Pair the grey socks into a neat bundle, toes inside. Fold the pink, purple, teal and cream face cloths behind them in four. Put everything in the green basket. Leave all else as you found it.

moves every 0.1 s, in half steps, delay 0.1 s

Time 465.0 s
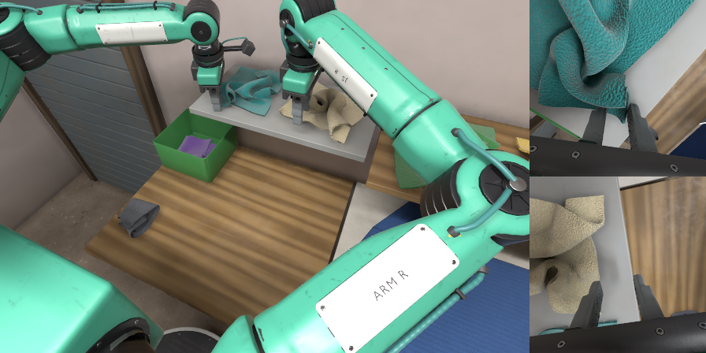C548 R518596382504599509459510409039e560565298 L468610412500599511498511401025e375557394

L498504501500500500494
hold
L497506499
hold
L497504499500500500494
hold
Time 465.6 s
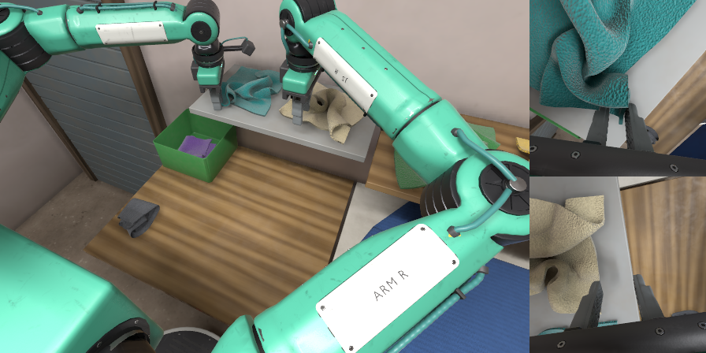C548 R518596382504599509459510409039e560565298 L468610412500599511498511401019e375557394

L497506499
hold
L497506499500500500493
L497506499500500500493
L497506499498500501495
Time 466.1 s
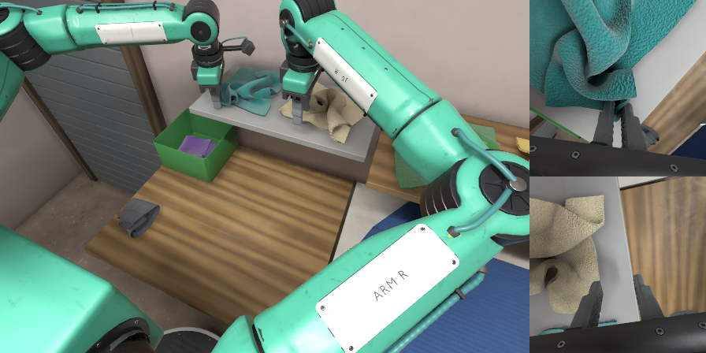C548 R518596382504599509459510409039e560565298 L468610412501599511498511401010e375557394

L497506499498500501495
L497506499
L497506499
hold
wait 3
R496498500 L497500499500502500500
